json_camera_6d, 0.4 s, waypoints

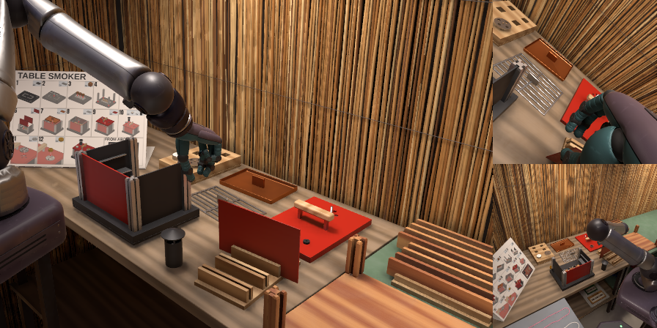R -105 19 1136, 2 91 42, 64 -33 70, 20, tips 15 29 124, 23 64 125, 7 65 125, -10 40 66, -21 39 59. Base. Camera 654, 2 -92 -39
{"arm": {"position": [-0.105, 0.019, 1.136], "rotation": [-0.771, -0.251, 0.585, 0.636, -0.334, 0.696], "gripper": 0.020, "thumb": [0.015, 0.029, 0.124], "index": [0.023, 0.064, 0.125], "middle": [0.007, 0.065, 0.125], "ring": [-0.010, 0.040, 0.066], "little": [-0.021, 0.039, 0.059]}, "base": [0.000, 0.000, 0.000]}

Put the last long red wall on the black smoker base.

{"arm": {"position": [0.025, 0.068, 1.081], "rotation": [-0.794, -0.249, 0.555, 0.609, -0.328, 0.723], "gripper": 0.021, "thumb": [0.015, 0.029, 0.124], "index": [0.024, 0.064, 0.125], "middle": [0.007, 0.065, 0.125], "ring": [-0.010, 0.040, 0.066], "little": [-0.021, 0.039, 0.059]}, "base": [0.000, 0.000, 0.000]}
